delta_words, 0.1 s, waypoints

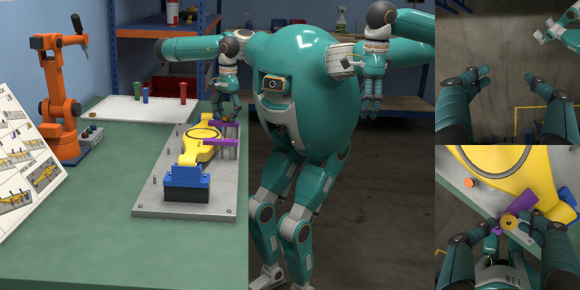R 43 427 1462, 0 100 1, -69 -1 73, 37, tips 0 -28 145, 12 26 146, -12 27 147. L 398 297 1118, -1 100 1, 15 -1 99, 59, tips 0 39 145, 12 -38 147, -12 -38 147. Base. Camera 1330, 1 34 94, 100 -3 0

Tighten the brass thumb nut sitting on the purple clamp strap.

R left 1 away 1 cw 1 open 1t500500500i500500500m500500500 L right 1 open 1t500501500i500499500m500500500 B500500500
